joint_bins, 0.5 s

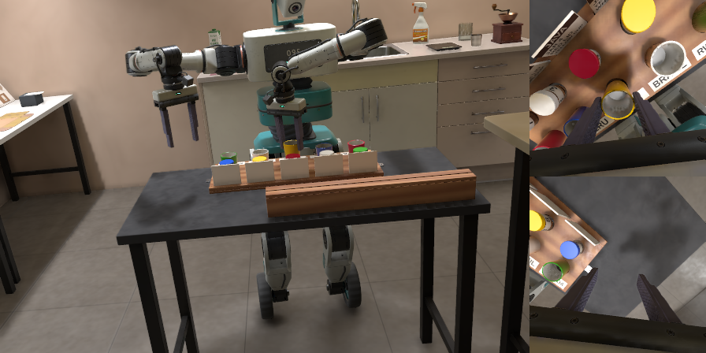R joints 117 76 -106 107 99 -98 3, 401 -399 184, 0 0 -100, 47 -88 0, 74. L joints 105 0 -105 105 106 -74 63, 290 -48 85, -8 6 -99, -60 -80 0, 57. Torso joints 357. Base. Camera 1979 -219 642, -93 4 -36, 8 99 -10

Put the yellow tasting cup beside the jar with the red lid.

128 128 128 128 128 128 128 148 123 127 123 127 122 132 129 107 128 128 128 128
